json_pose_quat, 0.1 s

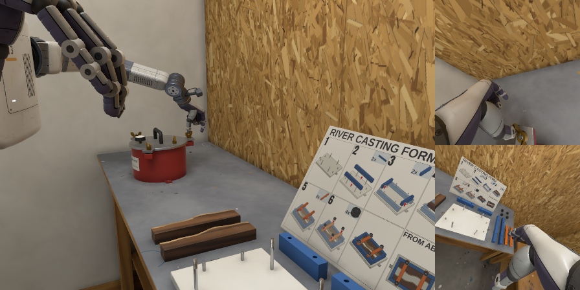R 343 -480 412, 0 0 -100, 100 0 0, 96, tips 15 -12 123, 21 106 124, 4 106 125, -13 107 122, -28 104 102. L 543 626 152, 0 -1 -100, -68 -73 1, 40, tips 9 -7 124, 15 -81 125, 6 -43 74, -10 -40 66, -22 -39 60. Camera 457 -823 450, 11 96 -24, 99 -12 -2
{"right": {"position": [0.343, -0.480, 0.412], "rotation": [0.000, 0.707, 0.707, 0.000], "gripper": 0.096, "thumb": [0.015, -0.012, 0.123], "index": [0.021, 0.106, 0.124], "middle": [0.004, 0.106, 0.125], "ring": [-0.013, 0.107, 0.122], "little": [-0.028, 0.104, 0.102]}, "left": {"position": [0.543, 0.626, 0.152], "rotation": [0.003, 0.931, -0.364, 0.000], "gripper": 0.040, "thumb": [0.009, -0.007, 0.124], "index": [0.015, -0.081, 0.125], "middle": [0.006, -0.043, 0.074], "ring": [-0.010, -0.040, 0.066], "little": [-0.022, -0.039, 0.060]}}

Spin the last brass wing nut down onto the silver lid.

{"right": {"position": [0.344, -0.480, 0.412]}, "left": {"position": [0.552, 0.606, 0.153], "rotation": [0.002, 0.931, -0.364, 0.001], "gripper": 0.031, "thumb": [0.013, -0.017, 0.124], "middle": [0.006, -0.044, 0.074], "ring": [-0.010, -0.040, 0.065], "little": [-0.021, -0.039, 0.060]}}
